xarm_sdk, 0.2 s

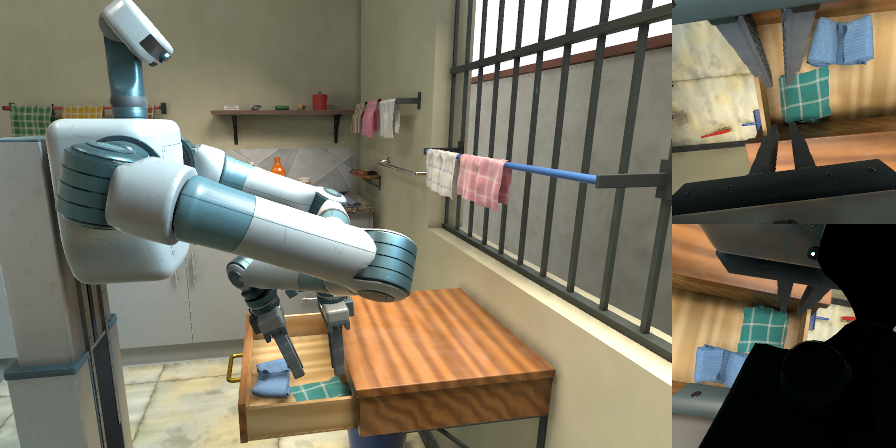R 358 -34 835, 37 0 -93, 3 -100 1, 20. L 451 -34 833, 8 0 -100, -5 100 0, 21. Base. Camera 307 -906 1372, 16 96 -23, 99 -16 -1
right.set_servo_cartesian([358.0, -33.6, 835.3, 179.1, -21.6, 2.2])
right.set_gripper_position(133)
left.set_servo_cartesian([451.1, -34.5, 833.0, -179.8, 4.6, -177.3])
left.set_gripper_position(139)
base.move(0.0, 0.0, 0.0)

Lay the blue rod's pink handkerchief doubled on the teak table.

right.set_servo_cartesian([360.5, -35.1, 866.4, 176.1, -22.3, 8.9])
left.set_servo_cartesian([453.4, -26.1, 864.0, -178.8, 6.7, -170.1])
base.move(0.1, 0.0, 0.0)
